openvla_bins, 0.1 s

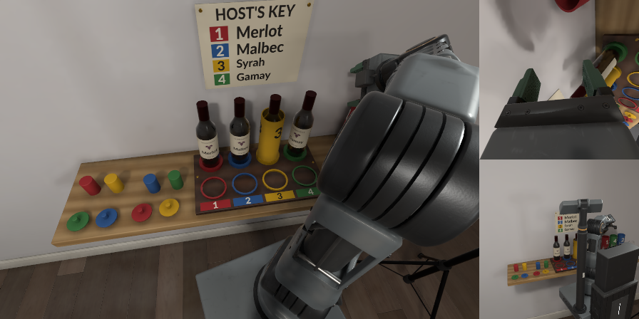R 306 -187 578, -12 -10 99, -4 99 10, 74. Base. Camera 592, 0 -64 -77

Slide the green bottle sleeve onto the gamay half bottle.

133 129 130 126 126 141 201 128 128 128
